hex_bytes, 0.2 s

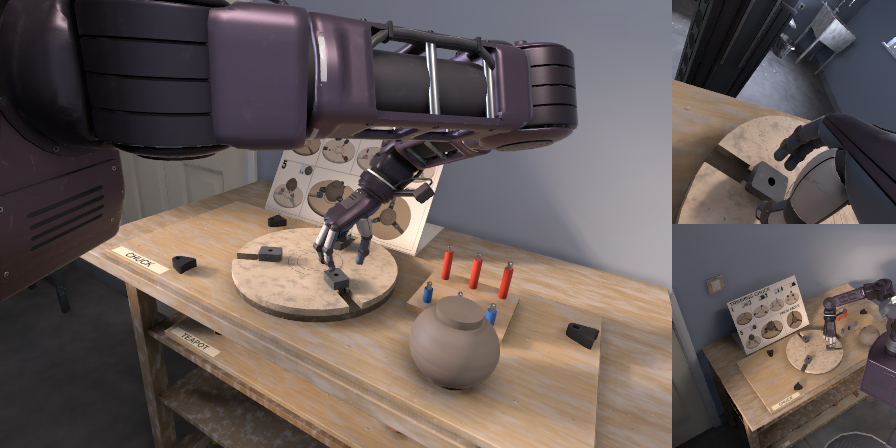R 31 317 584, 0 100 -2, -93 -1 -37, 39, tips 12 14 104, 20 65 106, 5 64 105, -9 34 55, -18 33 49. Base. Camera 1239, 2 40 92, 100 -5 0

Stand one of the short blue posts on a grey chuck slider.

89F6DF7BE8057F1AAF853800800800800800800800800800800800800800800800800800800
